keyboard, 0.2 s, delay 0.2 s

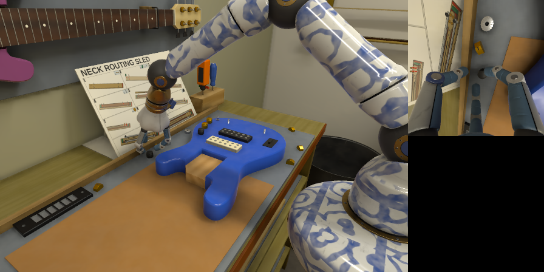R -161 408 731, -25 94 25, 51 35 -79, 35, tips 0 -25 147, 22 13 146, -22 13 147. Base. Camera 459, 1 45 89, 100 -3 0

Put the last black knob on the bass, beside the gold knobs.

> d1 r4 s1 k6 e8 l4
